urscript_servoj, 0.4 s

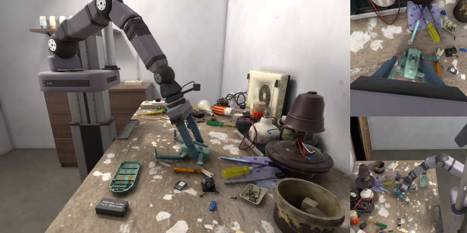R joints -66 60 85 16 9 158, 294 551 793, 14 42 -90, 95 -30 1, 88. Torso joints 832. Camera 885 477 1095, -95 -1 -30, -1 100 0
servoj([-1.1486, 1.0457, 1.4798, 0.2789, 0.1657, 2.7598])
rq_move(80)
set_torso([0.832])

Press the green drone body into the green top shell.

servoj([-1.1495, 1.0452, 1.4827, 0.2796, 0.1600, 2.7596])
rq_move(159)
